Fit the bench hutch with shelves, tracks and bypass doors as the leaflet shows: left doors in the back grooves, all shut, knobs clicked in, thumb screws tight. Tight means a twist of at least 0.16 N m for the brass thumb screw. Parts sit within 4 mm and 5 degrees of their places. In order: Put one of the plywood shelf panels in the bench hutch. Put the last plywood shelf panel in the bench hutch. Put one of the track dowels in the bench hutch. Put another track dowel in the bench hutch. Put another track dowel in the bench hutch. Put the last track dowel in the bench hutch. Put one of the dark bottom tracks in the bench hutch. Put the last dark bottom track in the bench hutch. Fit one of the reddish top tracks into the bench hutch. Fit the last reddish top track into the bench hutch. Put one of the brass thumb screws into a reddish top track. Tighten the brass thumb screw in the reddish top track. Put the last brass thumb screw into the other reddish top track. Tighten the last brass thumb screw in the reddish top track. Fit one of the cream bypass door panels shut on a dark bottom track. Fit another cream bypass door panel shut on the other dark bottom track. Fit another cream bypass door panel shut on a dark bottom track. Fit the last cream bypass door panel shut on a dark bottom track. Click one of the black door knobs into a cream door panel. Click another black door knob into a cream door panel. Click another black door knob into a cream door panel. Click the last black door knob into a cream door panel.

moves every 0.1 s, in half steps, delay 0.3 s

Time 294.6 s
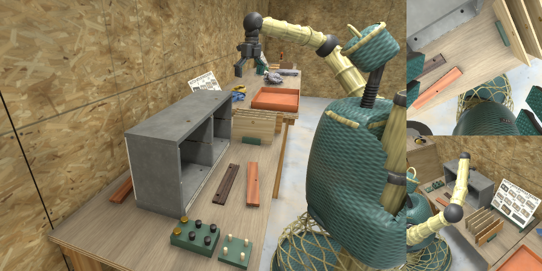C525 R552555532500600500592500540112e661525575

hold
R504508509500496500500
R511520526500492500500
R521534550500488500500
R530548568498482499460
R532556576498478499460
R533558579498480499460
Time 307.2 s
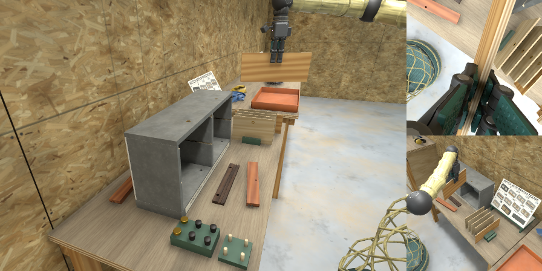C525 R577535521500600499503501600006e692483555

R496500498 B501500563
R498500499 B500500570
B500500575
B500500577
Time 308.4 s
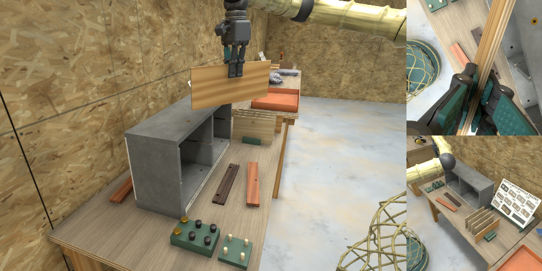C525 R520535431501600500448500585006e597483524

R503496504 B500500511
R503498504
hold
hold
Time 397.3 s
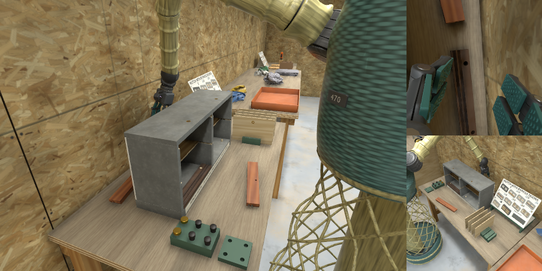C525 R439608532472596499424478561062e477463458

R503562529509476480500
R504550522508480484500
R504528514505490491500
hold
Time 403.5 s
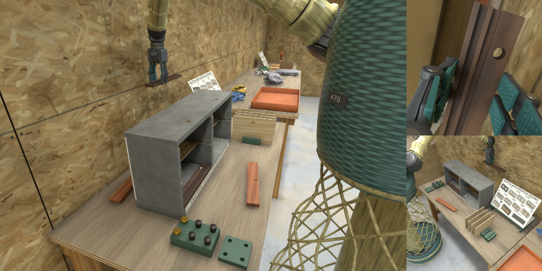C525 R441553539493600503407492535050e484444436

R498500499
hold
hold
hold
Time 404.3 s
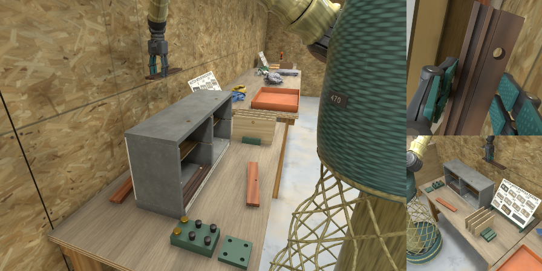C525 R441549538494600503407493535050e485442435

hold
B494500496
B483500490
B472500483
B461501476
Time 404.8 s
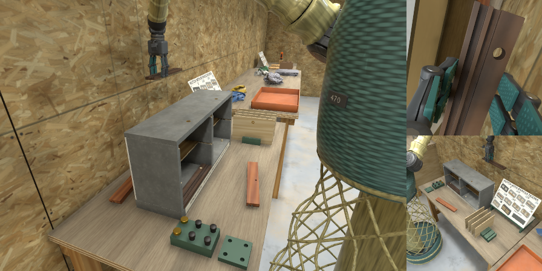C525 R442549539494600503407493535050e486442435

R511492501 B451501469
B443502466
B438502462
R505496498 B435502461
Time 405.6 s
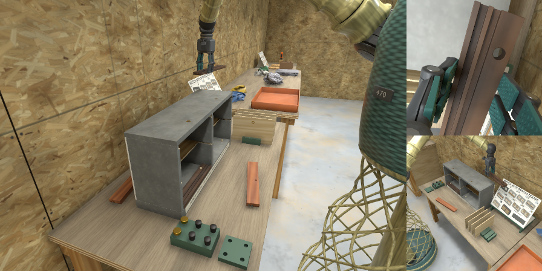C525 R512549570494600504414493551050e542442462

B453501473
B463501479
R495500497 B474501485
R492502498 B486500492
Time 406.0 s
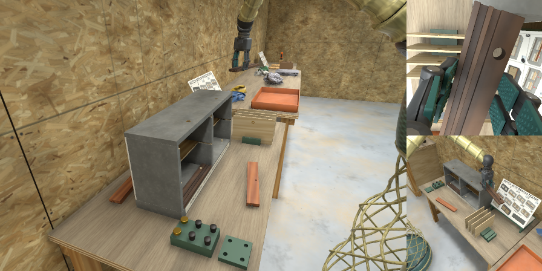C525 R558548583495600505420493559050e574442472

hold
hold
hold
hold
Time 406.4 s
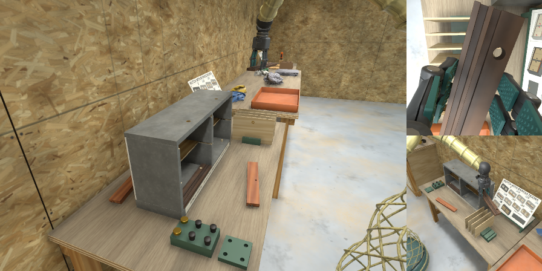C525 R574548586494600505422493562050e583442474

hold
hold
hold
R491514482502496505500
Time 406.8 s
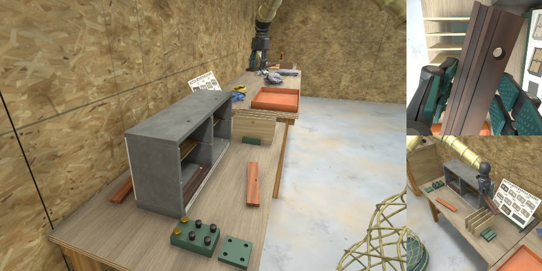C525 R574549586495600505422493562050e583442474

R485530465500490513500
R476546447500484521500
R469558434502482526500
R466564428506480528500
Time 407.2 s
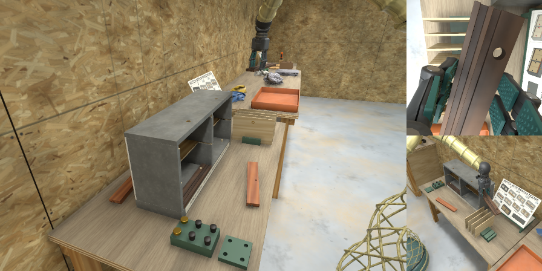C525 R572551584492600505421491560050e584440473

R466566428506480528500e541458529
R466568428506480528500e548464546
R465568429507480529500e547474557
R465568429510480528500e537490558
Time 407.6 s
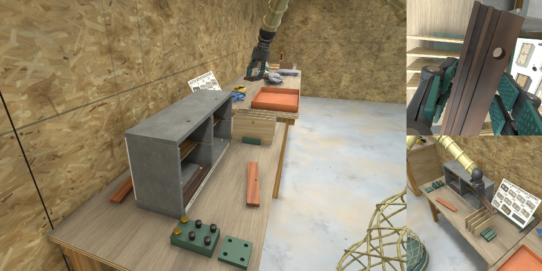C525 R565564570473596505416474548050e590433476

R466568428511480526500e518506548
R465566425515482524500e486528518
R465564425518486521500e450546478
R464560422521492516500e423560432
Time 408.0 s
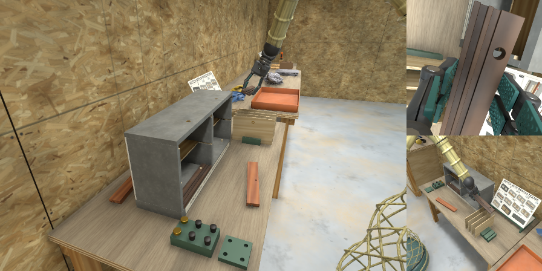C525 R558580556454588505417455534050e597430487

R463556420524498510500
R463554420526506502500
R464552422524512497500e426568361
R464554422520514492500e447556377
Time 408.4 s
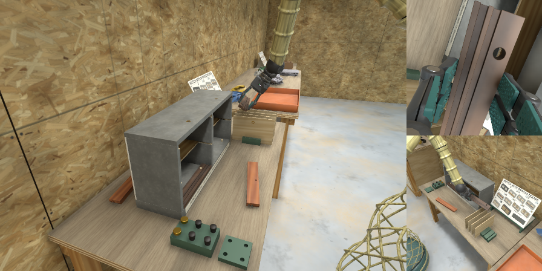C525 R550594540442581511422441519050e583442474

R464560427515518488500e455560375
R461570432508518484500
R459576436501516480500
R460580443492512480500
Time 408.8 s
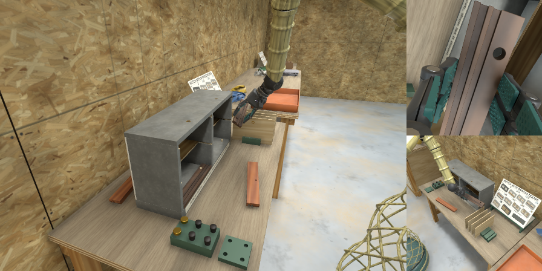C525 R542605523446579529421441517050e571455447

R463582451484508483500
R464588456477502483500
R466588462473498483500
R471572469473498486500
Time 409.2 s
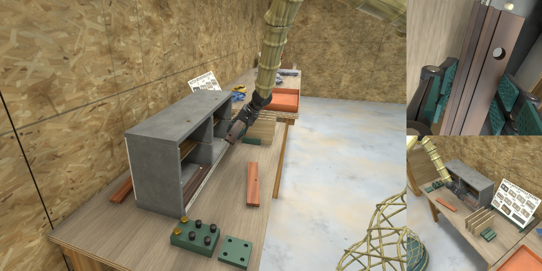C525 R534622510461586532416452527050e566465441

R477552479480498491500
R488526489488496498500
hold
hold
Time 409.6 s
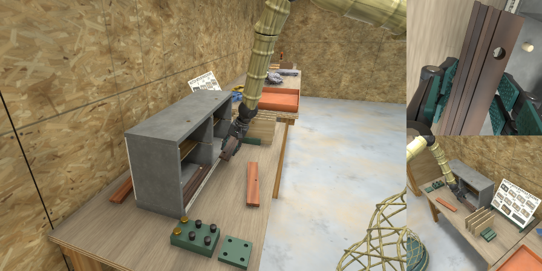C525 R527640502472594516412468534050e567471468

hold
hold
hold
hold
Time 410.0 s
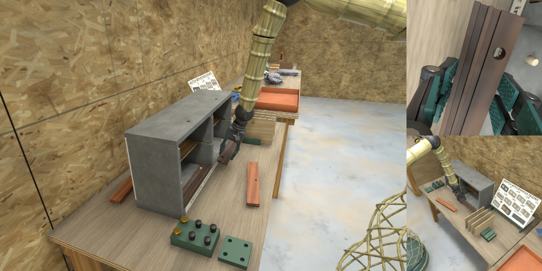C525 R526642501472595512411469534050e568472473

hold
R500500500
hold
hold
hold
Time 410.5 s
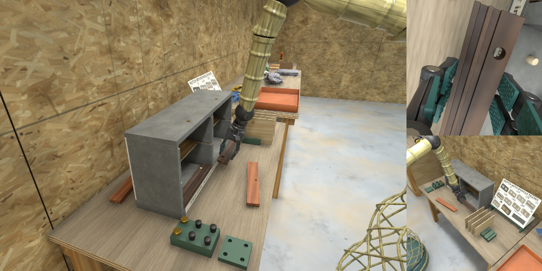C525 R526642501472595512411469534050e568472473

R494496503501506498500
R486496509501510498500
R482498509500508500500
R485500508
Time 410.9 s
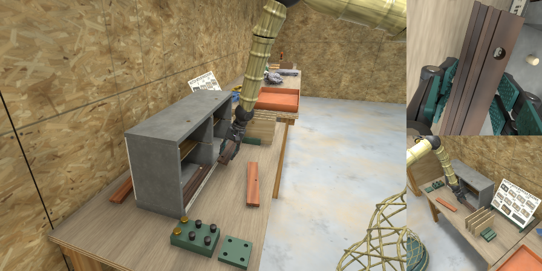C525 R526642502472595512411469534050e568472473

R486498506
R486498504
R489498499
R494498494
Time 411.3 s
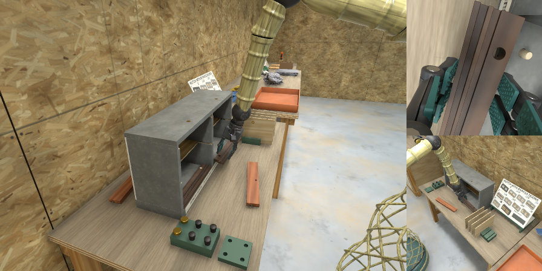C525 R522642504473595513413470539050e569473475

R496498495500498500500
R495498502500496500500
R494498503500494500500
R491498504500494500500
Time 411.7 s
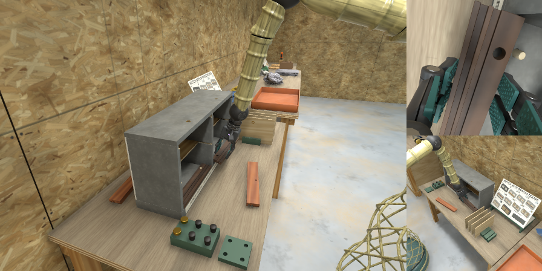C525 R520642503473595513413470539050e569473475

R488498505
R485498508
R483498507
R482500509
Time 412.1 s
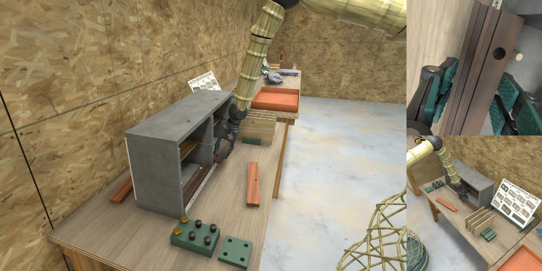C525 R519642504472595512411470535050e570474479

R482500509
R482498509
R480498508
R483498507
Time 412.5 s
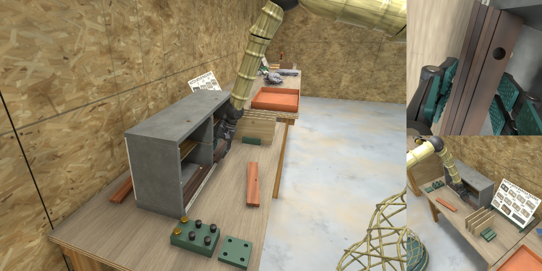C525 R515642506472595512411470535050e571475482

R489498503
hold
hold
hold
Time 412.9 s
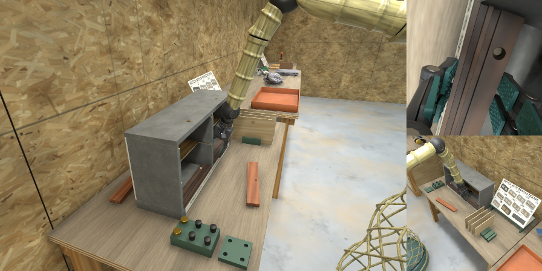C525 R511642508472595512411470535050e571476485

R501502498
R500506500502500501500
R498508499
R498506499
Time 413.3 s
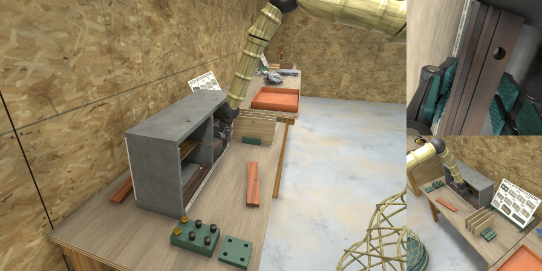C525 R511642508472595512411470535050e571477485

R500504500
R500504500500500500510
R500504500500500500503
R501500498500500500509
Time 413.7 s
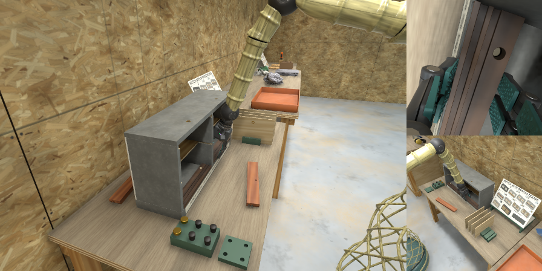C525 R510644508472595512412469535050e570478483

hold
hold
R500500500
hold
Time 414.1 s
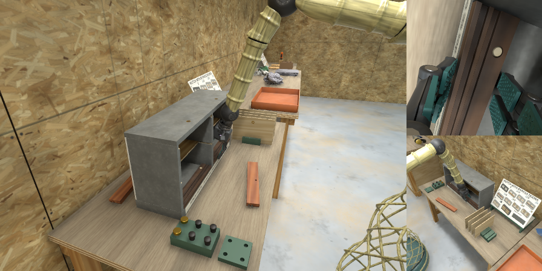C525 R510644508472595512412469535060e570479484

hold
hold
hold
R509482496
R520466492
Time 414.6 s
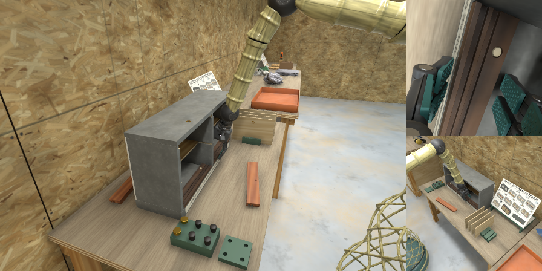C525 R510645508472595512412469535060e570479484

R547462480
R575474465
R583486446502498496500
R574498433502496492503
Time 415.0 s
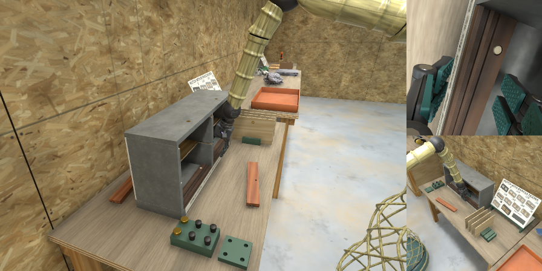C525 R515639506472595512412469535060e571472481

R562508422504494484500
R557514413503492477500
R553516408501490473500
R551516407497488471500
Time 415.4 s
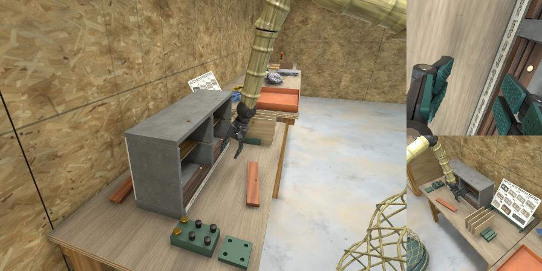C525 R531638493476596513409473532063e568467463

R553516408491488475500
R551514412486486479500
R543512428485488485500
R531508446487490491500
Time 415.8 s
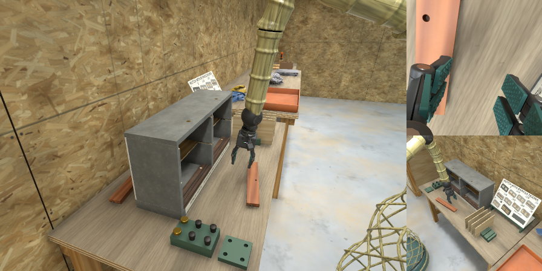C525 R543642473494599510404491525063e567466456

R516504470
hold
hold
hold
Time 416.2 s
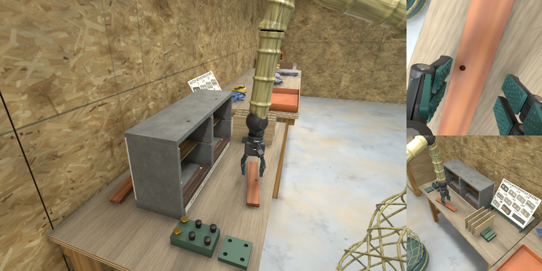C525 R550643461500600502402500518063e567467461

hold
hold
R498502499
hold
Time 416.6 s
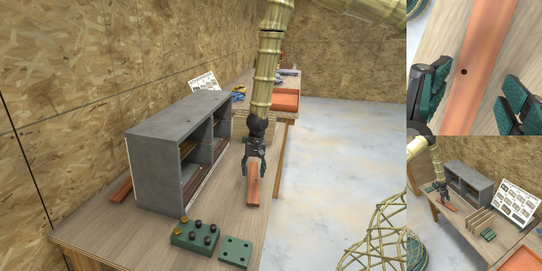C525 R550644461501600502402500518063e568467462

R500500500
hold
hold
R503514499
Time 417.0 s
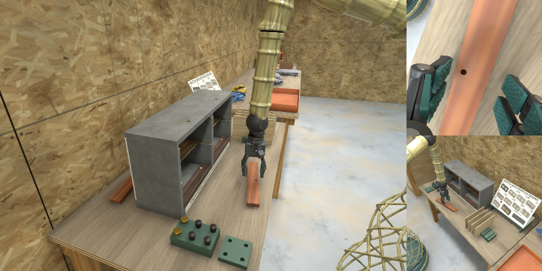C525 R550644462501600502402500518063e568467462

R504530497497500501500
R503540499
R502540501
R503538499
R501532498
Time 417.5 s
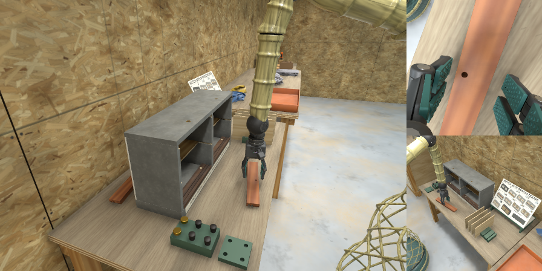C525 R550648461500600500402500518063e566472463

R500520500
hold
hold
R501498498500500500460
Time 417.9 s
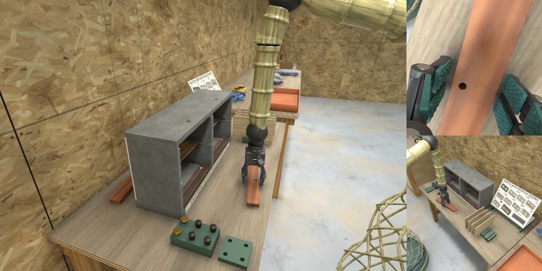C525 R550656461500600500402500518063e564479462

R501498498500500500460
R500500500500500500460
R500500500500500500490
R500500500500500500490
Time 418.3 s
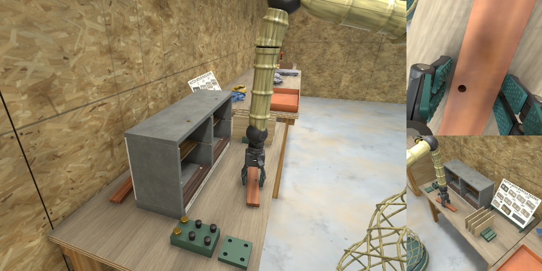C525 R550656461500600500402500518051e564479462

R500500500500500500490
hold
hold
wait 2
R501476498
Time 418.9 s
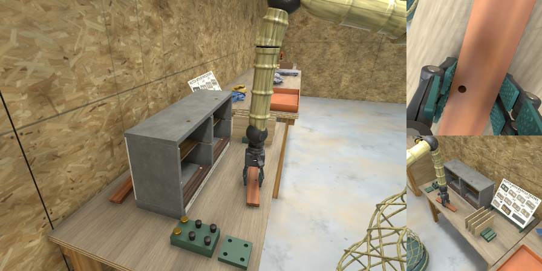C525 R550656461500600500402500518050e564479462

R500452500500502500500
R502440505502516501500
R504440509502530501500
R506444510501536498500
